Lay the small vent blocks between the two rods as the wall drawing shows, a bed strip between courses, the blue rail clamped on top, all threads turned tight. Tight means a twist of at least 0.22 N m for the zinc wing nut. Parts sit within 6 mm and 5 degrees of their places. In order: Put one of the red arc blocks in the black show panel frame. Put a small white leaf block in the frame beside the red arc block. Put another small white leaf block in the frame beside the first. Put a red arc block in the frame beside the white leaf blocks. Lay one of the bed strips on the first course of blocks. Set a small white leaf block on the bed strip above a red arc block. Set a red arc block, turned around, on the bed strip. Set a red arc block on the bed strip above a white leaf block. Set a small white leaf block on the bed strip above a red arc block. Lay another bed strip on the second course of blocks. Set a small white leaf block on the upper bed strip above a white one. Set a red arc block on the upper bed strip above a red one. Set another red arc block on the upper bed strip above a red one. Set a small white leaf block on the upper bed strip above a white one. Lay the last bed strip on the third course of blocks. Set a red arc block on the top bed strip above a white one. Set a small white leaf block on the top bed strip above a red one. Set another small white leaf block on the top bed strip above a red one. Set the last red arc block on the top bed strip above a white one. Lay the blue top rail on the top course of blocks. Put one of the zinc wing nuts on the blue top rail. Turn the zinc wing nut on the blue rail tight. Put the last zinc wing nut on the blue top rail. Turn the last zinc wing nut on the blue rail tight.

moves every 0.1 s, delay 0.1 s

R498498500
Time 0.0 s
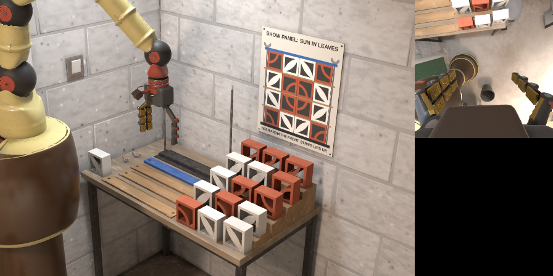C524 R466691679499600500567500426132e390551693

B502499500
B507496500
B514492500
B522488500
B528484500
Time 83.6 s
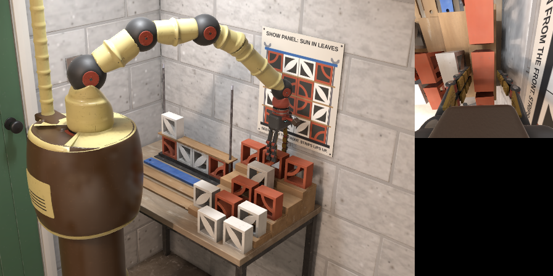C524 R576756783500600500570500571064e499620752

hold
hold
hold
hold
hold
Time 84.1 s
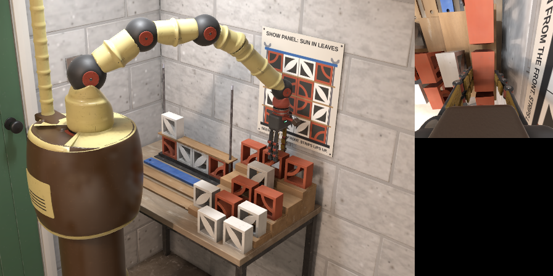C524 R577756783500600500570500571049e499621752

R498497500
R498492500
R498484500
R496472497500502499500
R491462493500504500500
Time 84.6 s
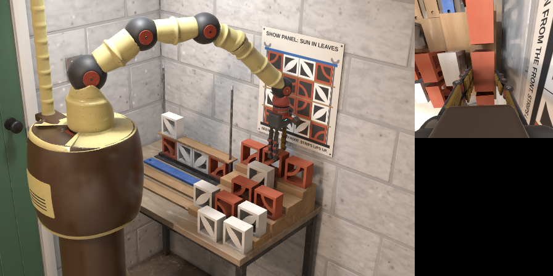C524 R576751783500600500571500570049e498616752

R486452489500508500500
R483448487500512501500
R479450489500517501500
R474457491500521501500
R466467497500525501500
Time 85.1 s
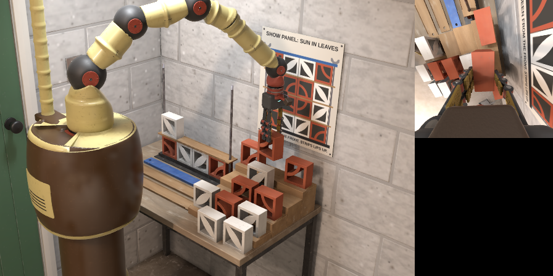C524 R567729777501600500586499550049e488594747

R460475502500528501500
R454484507500530501500
R452489511500531501500
R451495513500532501500
R451498515500531501500
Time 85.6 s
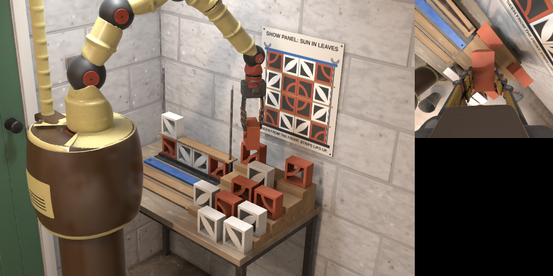C524 R544722782501600500600499497049e474579748

R451500517500531501500
R453500519501531501500
R454502521501531501500
R456503523501531501500
R459504526500531501500
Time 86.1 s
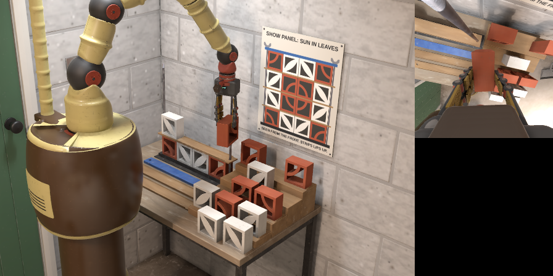C524 R519724792501600500583499444049e462574754

R463503529501531501500
R467504534501531500500
R471504537501532500500
R474504539501532501500
R477504541501531501500
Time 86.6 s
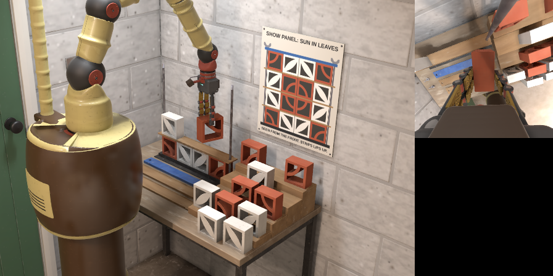C524 R503728811501600499538499407049e455576765

R479505542501531500500
R480505543501531499500
R481505543501531500500
R481506544501531500500
R483508544502531499500
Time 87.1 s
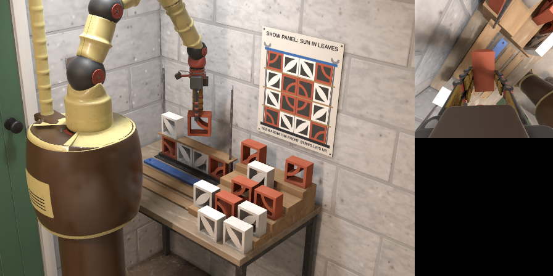C524 R492732835500600498482498402049e451584780

R483511543502531499500
R484515541502530500500
R486519538501527500500
R489522528501521500500
R493523519501514499500
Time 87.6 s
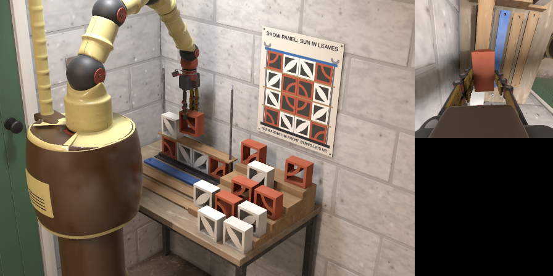C524 R485743856500600498436499423049e448597793

R497519509501508499500
R499513502
R501504498
R501499498501500500500
hold
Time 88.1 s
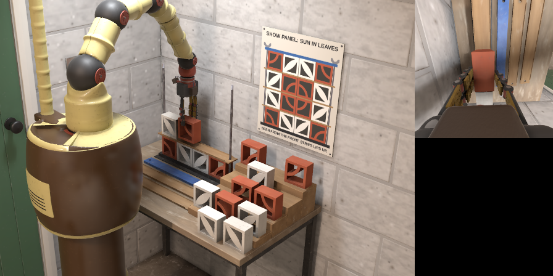C524 R484750859500600499431500428049e449602796

hold
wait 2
R500496498
R501496497
hold
hold
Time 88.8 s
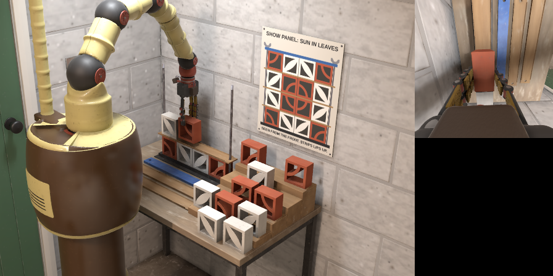C524 R484750858500600499431500428049e449602796

R500496498
hold
R499497499
R497499501
R495501503499500500500
R494502504
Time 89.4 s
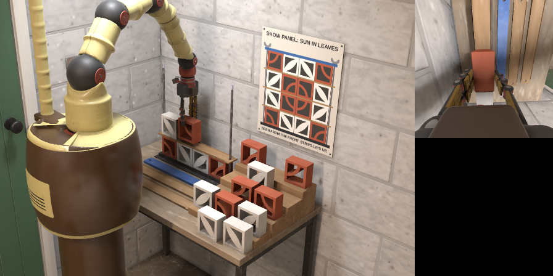C524 R483751859500600499431499428049e448603797

R495502504
R497503501
R499503499
R499502498500500501500
R500500499
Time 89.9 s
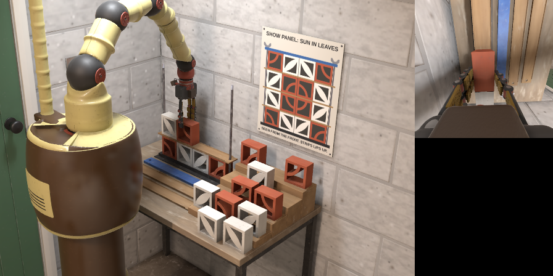C524 R482754860500600498431499428049e448606799

hold
hold
hold
R499500499501500500517
hold
hold
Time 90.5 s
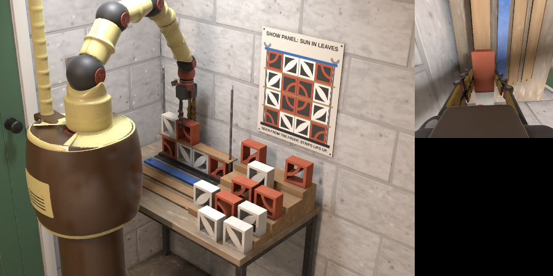C524 R482754861499600499431499428049e448607799

R500500499500500500500
R500499498
hold
hold
hold
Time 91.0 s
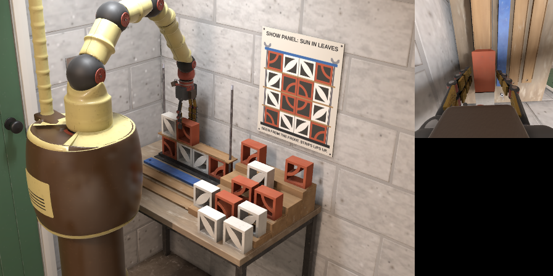C524 R482755861499600499431499428066e448607799

R500495499
R500488499
R500480498
R500475497
R503474491500500499503
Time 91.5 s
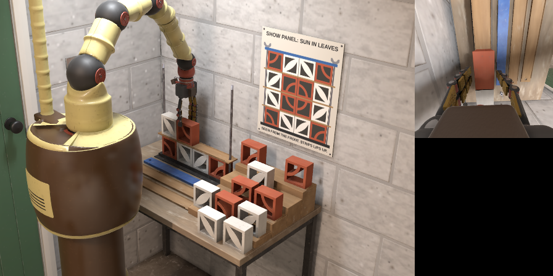C524 R482750861500600499431499428066e447602797

R507478482
R513483470
R518489459
R521494452
R522498449
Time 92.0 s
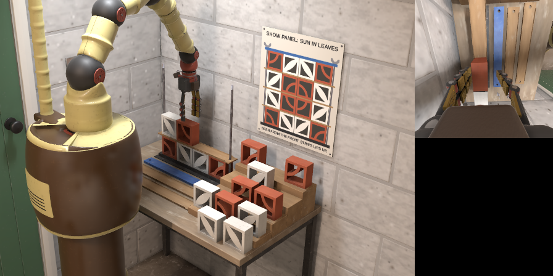C524 R488741847500600499431500428069e451592787

R522499450500499500500
R521501450
R522501451
R522502451
R523502451
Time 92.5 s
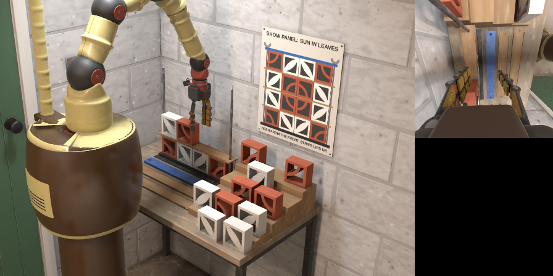C524 R499742821500600500432500427069e459587774

R524503451
R526502452
R527502453
R527503453
R528504453499499500500
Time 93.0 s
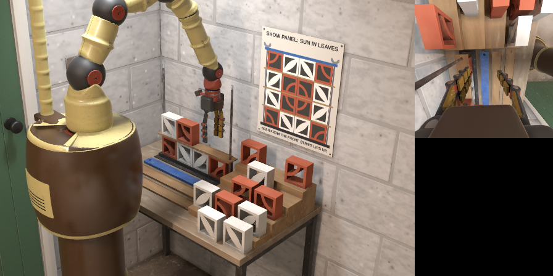C524 R512744796500600500432500427069e468586761

R528504454
R528504454
R529504455
R529505455500499499500
R528507457
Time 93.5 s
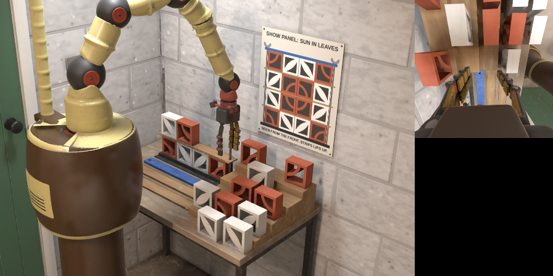C524 R528747772499600500432499426069e479589747

R526510459
R523512465
R517515473
R511516482
R504515492
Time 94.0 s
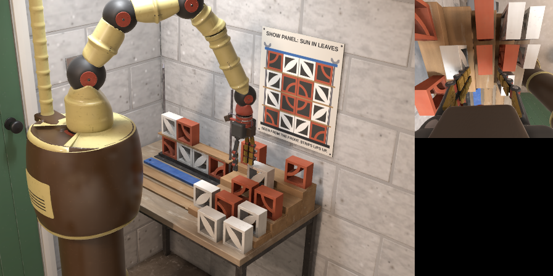C524 R539754753499600500433500426069e487596738

R501510498
hold
R498499500
R498498500
hold
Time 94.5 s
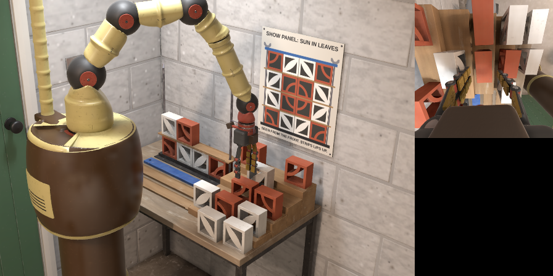C524 R540759752500600500433500426069e488599738

hold
hold
R498498502
hold
hold
hold
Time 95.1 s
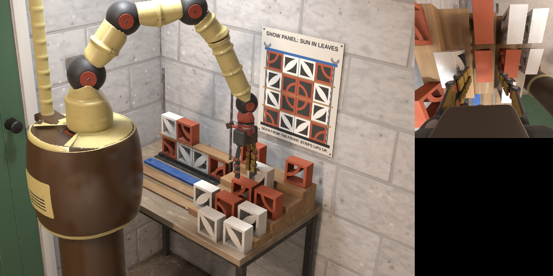C524 R540759753500600500433500426069e488599738

R499506499
R498514499
R498521500499499500500
R499523500
R498520500
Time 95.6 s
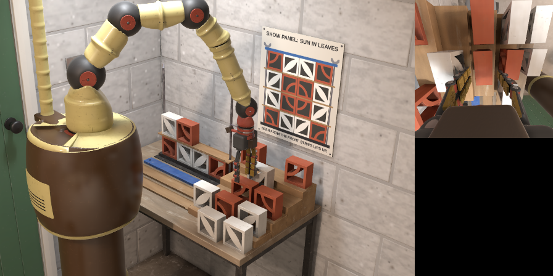C524 R540766753500600499434499425069e492606739

R498513500
R498505500
hold
hold
R499498500500500500469
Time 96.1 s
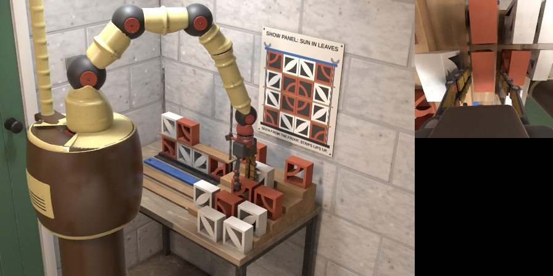C524 R540771752500600499434499425069e493609740

hold
hold
hold
hold
hold
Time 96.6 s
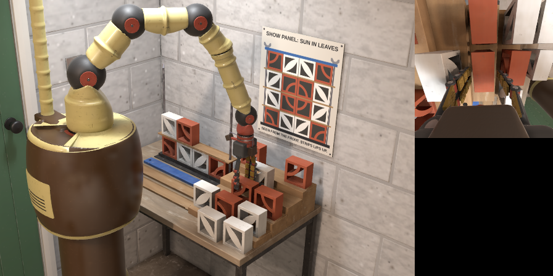C524 R540771753499600499434499425064e493609740

hold
hold
hold
hold
hold
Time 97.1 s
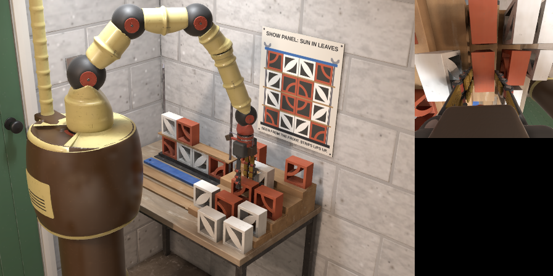C524 R540771753500600499434499425049e493609740

hold
R499497500
R499492500
R498484501
R494475506500501499500
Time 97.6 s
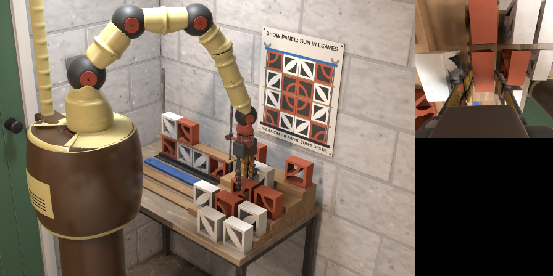C524 R540770753499600499434499425048e492607739

R487470513
R479469525500501500500
R474472536
R471478542500501500500
R470483544
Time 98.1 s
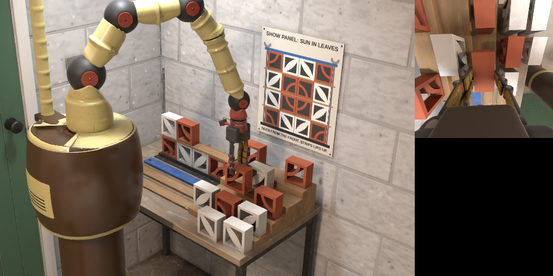C524 R531757764500600499432499426048e482595747

R470485544
R469485544501501501500
R469485545
R470486546500501500500
R471487546500501500500
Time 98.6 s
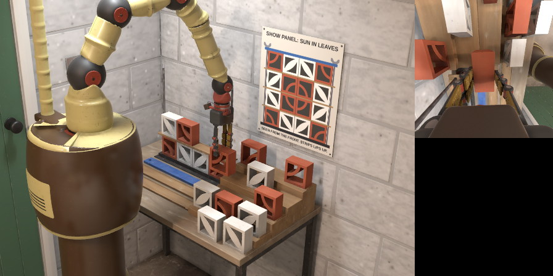C524 R516750788500600499431499427048e470589761

R473487547
R476487548
R480487549
R486488551
R491490552
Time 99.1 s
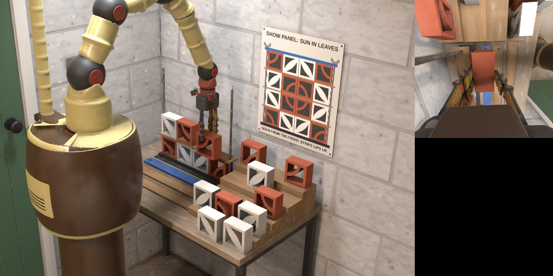C524 R503745814500600498431499428048e461589774

R495493551
R498496547
R500503538
R501509528
R500512515501499500500
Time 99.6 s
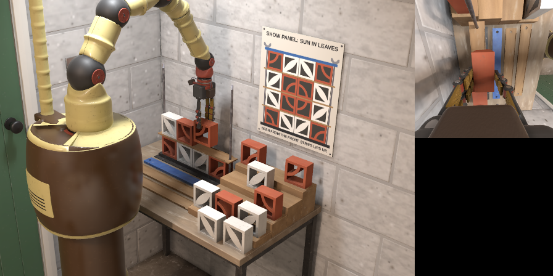C524 R502745838500600498431499428048e459597785

R501511505
R500505499
hold
R500496498
hold
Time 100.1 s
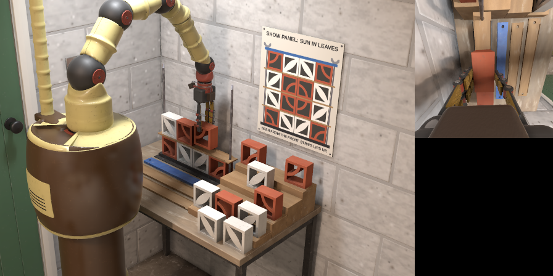C524 R502750841500600499431499427048e459600787

hold
hold
R501497498
R501497497
hold
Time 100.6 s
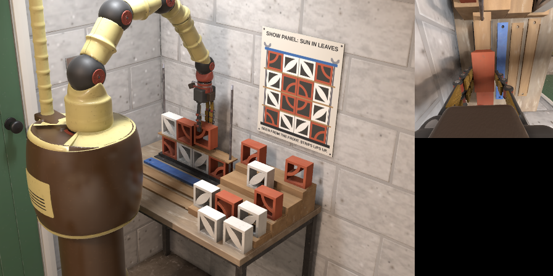C524 R502750841500600499431499427048e460601787

R500496498
hold
hold
R498499501
R496501502
R495502503
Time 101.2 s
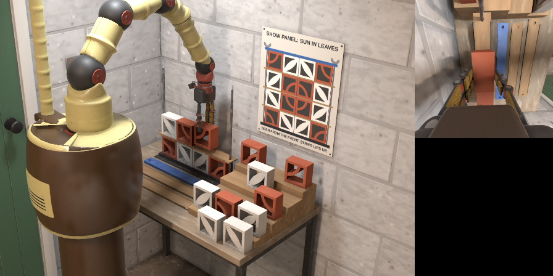C524 R502751841500600499431499427048e459601788

R495502504
R496503502
R498503500
R499503499
R500502498
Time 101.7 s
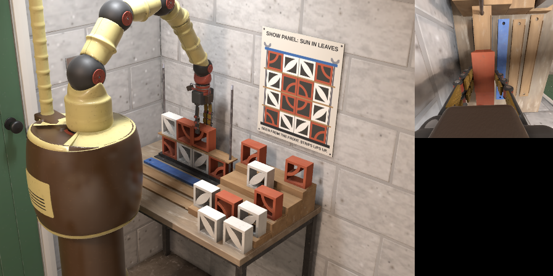C524 R500754843500600499431499427048e459604789

hold
hold
R500497499
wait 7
R500498498500500500517
hold
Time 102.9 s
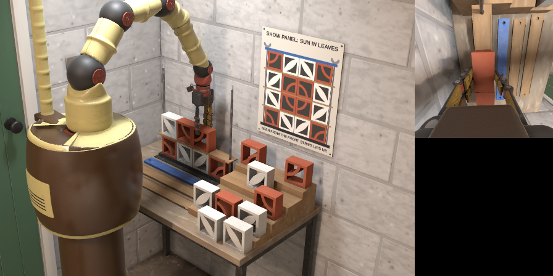C524 R500755843500600499431499428048e459604790

hold
hold
hold
hold
R499497499
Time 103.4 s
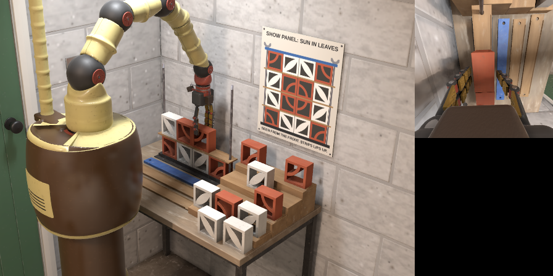C524 R500755843500600499431499428066e459604790

R499491499
R500484498
R500478497
R500476494501500500503
R500477484
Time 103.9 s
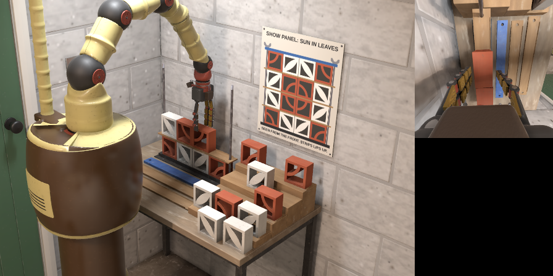C524 R500747843500600499431500427066e458598787

R500483471500500500500
R501490458
R502496450
R502500446
R502504445
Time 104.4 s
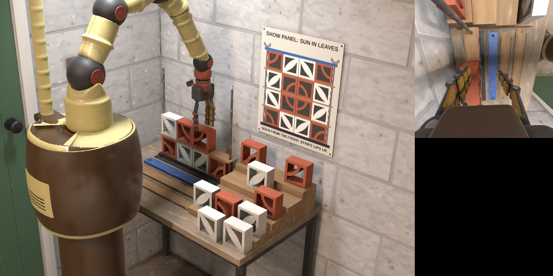C524 R501743821500600500431500427069e459588775

R502507446
R501508446
R501509446
R502510447
R503511447
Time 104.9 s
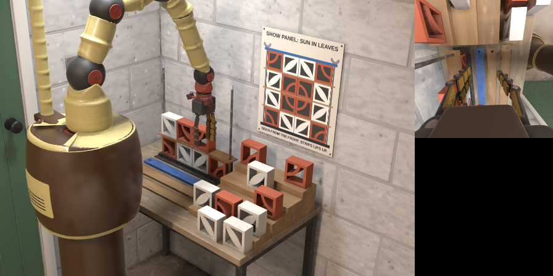C524 R501748793500600500431500427069e463585763

R503512447
R502513447
R502514448
R502515451
R502517455
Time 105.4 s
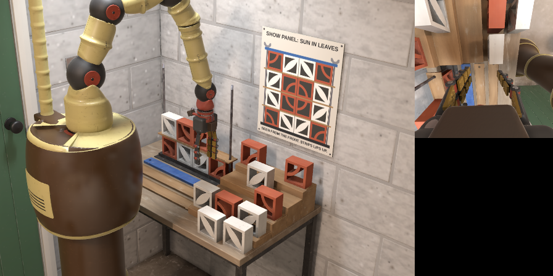C524 R502756766500600500431500427069e471588750

R502519465
R501519476
R500517488
R499513496
R499507499
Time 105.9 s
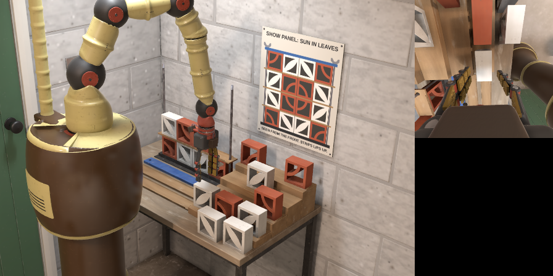C524 R503765755499600500431500428069e478595745

hold
hold
hold
R499498500
hold
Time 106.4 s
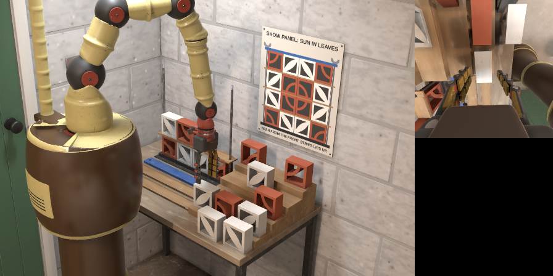C524 R503766755500600500431500428069e478596745

R499498501
R498498501
hold
hold
R499500499
R499506499
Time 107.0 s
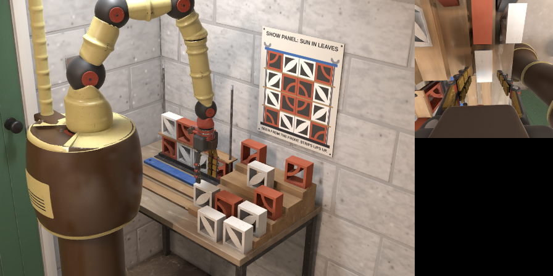C524 R503766756500600500431500427069e478596745

R499513499
R499521500
R499524500
R499520500
R499513499
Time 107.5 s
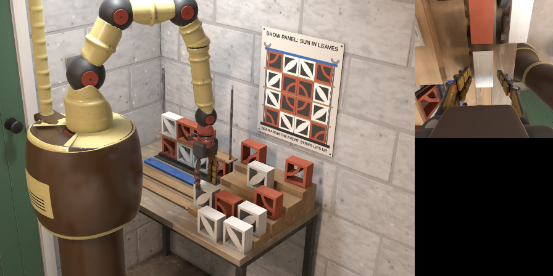C524 R503776756499600499431499427069e482605747

R499505499
hold
hold
R498499500500500500469
R499499500
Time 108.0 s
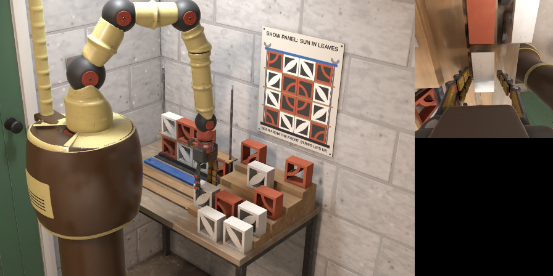C524 R503778755500600500431500427069e483607747

hold
hold
hold
hold
hold
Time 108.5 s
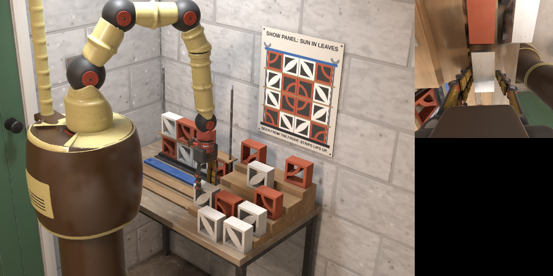C524 R503778755500600499431499427053e483607747

hold
hold
hold
R499498500
R499492500
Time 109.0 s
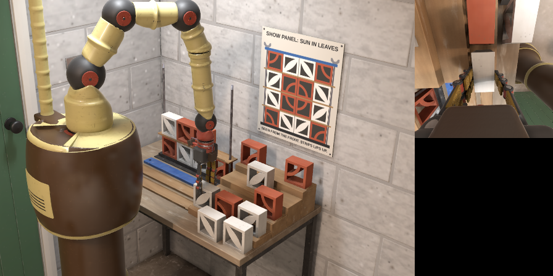C524 R503778755500600500431499428049e483607747

R499484501
R498472506
R495462513
R493457524
R494458535
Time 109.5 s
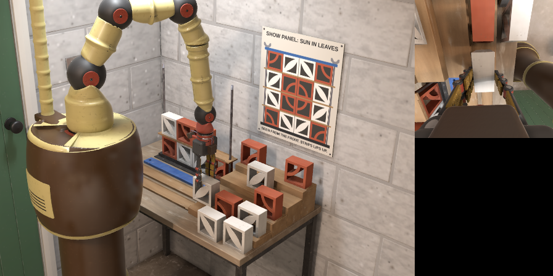C524 R501767759500600500431500428048e476595749

R496460542
R498462545
R499463546
R501464547
R501464547
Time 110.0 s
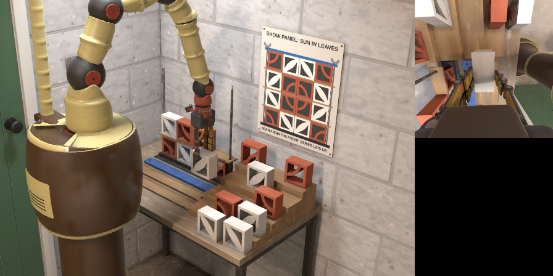C524 R500749781500600499431499427048e463583758

R503464547
R504464547
R505465547
R507466547
R510468547
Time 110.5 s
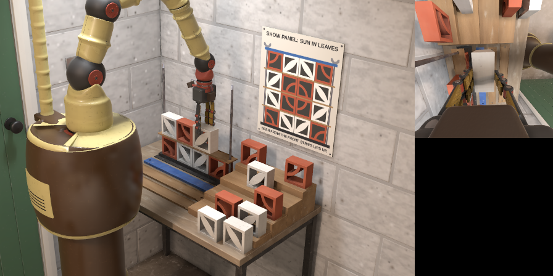C524 R502732806499600499431499428048e456577765

R517473544
R522479538
R525489528
R524497518
R516505508
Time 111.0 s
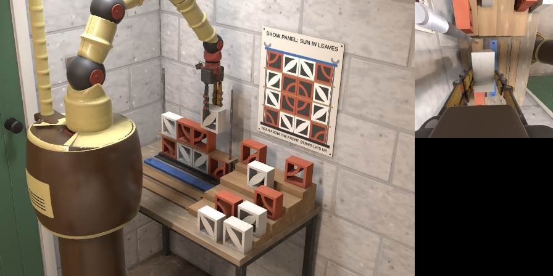C524 R512723826499600499431498427048e459582772

R508507503
R501504499
hold
hold
hold
